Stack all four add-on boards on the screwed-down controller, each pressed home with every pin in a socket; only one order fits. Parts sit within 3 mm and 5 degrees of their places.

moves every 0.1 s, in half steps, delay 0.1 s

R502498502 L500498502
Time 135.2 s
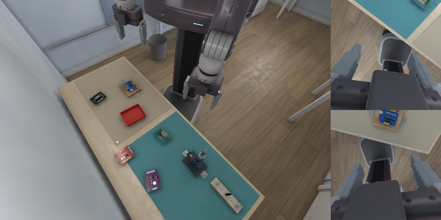C558 R469597396500600501410500543094e481481431 L535615332500600501410500544094e550498364

B502502501
B508509502
B515518503
L505502494 B523526505
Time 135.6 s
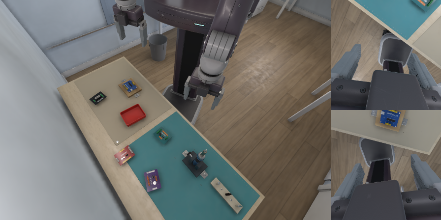C558 R470597394500600500409500542094e482481429 L536615330501600500410501543094e551498362

B529534508
R503500494 B535540509
B539545509
B541548510
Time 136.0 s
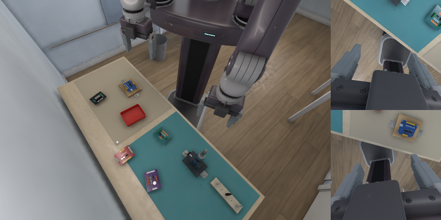C558 R480597372500600501408500540094e490481411 L548615310500600501409500541094e560498346

B542550511
B542549511
B540547510
B538544509
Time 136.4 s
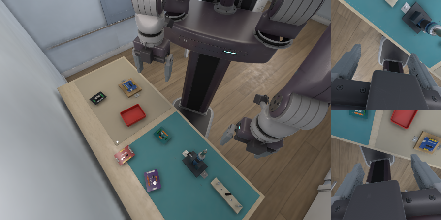C558 R494597344500600501407499537094e502481384 L564615284500600501408500538094e575498321

B534539508
B528532507
B521524506
B514516504
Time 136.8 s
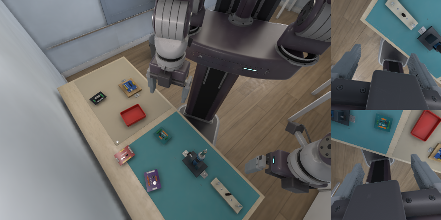C558 R506597324500600501406499535094e513481363 L576616265500600501407500536094e587498301

B506507501
hold
hold
hold
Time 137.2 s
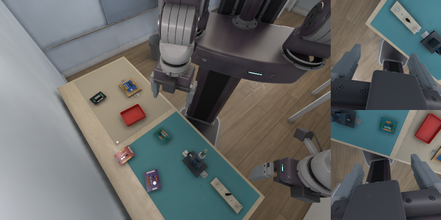C558 R507597321500600501406500535094e516481358 L578615263500600501407500536094e590498297

hold
hold
hold
hold
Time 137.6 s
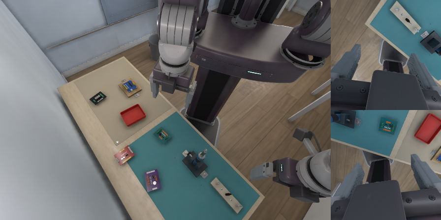C558 R507597321500600501406500535094e516481357 L578616262500600501407500536094e590498296

hold
hold
R488510495500504500486
R475522485500510500500
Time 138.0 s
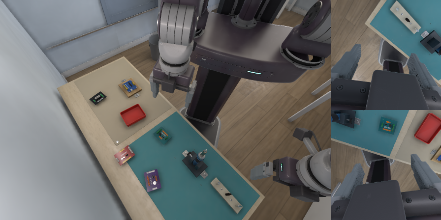C558 R507597321500600501406500535094e516481357 L578615263500600501407500536094e590498296

R458538476500514500500
R445550468500518500500
R433558463498520502500
R428564460498520502500
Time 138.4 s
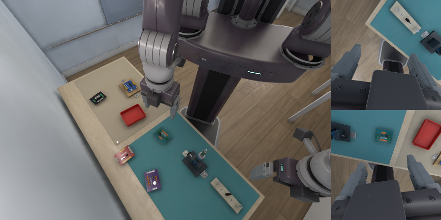C558 R497607315501600502411500546080e510487348 L578615263500600501407500536094e590498296

R426568458498520502500
R424568456498520502500
R424568456498520502500
R424568456498520502500
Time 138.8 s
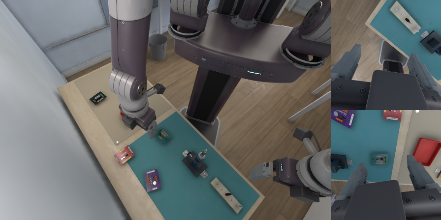C558 R481622305501600501419500559080e498501335 L578615263500600501407500536094e590498296

R426570458498520504500
R432572461498520504500
R447572468498520502500
R460566476498518502500
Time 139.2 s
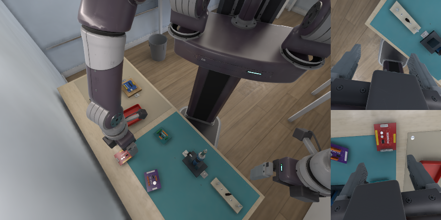C558 R466638296501600501429500570080e486518327 L578615263500600501407500536094e590498296

R477552488498514502500
R490536495498508502500
R498518498498504502500
R500504500
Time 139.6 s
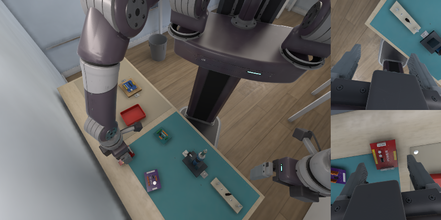C558 R461648294501600501436500576080e482531323 L578615263500600501407500536094e590498297

hold
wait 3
R502496502
hold
hold
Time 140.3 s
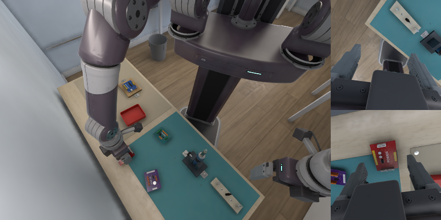C558 R461648294500600500436500577080e482531323 L578615263501600501407500536094e590498296

hold
R502504500
R502510500
R502516500500502500500
R502520498500502500487
